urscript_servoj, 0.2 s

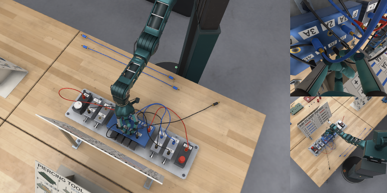R joints -62 49 47 2 -93 -46, 304 583 87, -20 66 -72, -23 68 70, 16, tips 0 29 104, 9 5 152, -9 5 152. Torso joints 691. Base. Camera 272 968 1233, -4 -44 -90, -100 4 2
servoj([-1.0810, 0.8538, 0.8219, 0.0420, -1.6195, -0.7997])
rq_move(227)
set_thumb([0.000, 0.029, 0.104])
set_index([0.009, 0.005, 0.152])
set_middle([-0.009, 0.005, 0.152])
set_torso([0.691])
set_base([0.000, 0.000, 0.0000])

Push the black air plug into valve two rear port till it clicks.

servoj([-1.0835, 0.8678, 0.7544, 0.0363, -1.5853, -0.7990])
rq_move(253)
set_index([-0.005, -0.002, 0.143])
set_middle([0.004, -0.002, 0.144])
set_base([0.000, 0.000, -0.0002])
